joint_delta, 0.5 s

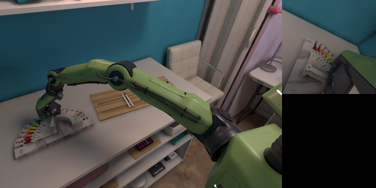R joints -63 139 42 44 141, 620 -542 71, -12 -1 -99, 99 -6 -12, 0, tips 18 35 107, 19 55 108, 7 43 71, -10 40 63. Torso joints 558. Base. Camera 405 73 659, -26 -73 -64, -95 30 4

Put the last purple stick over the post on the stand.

R496499504493503500t500501499i500499500m500500500r500501499 B500500500
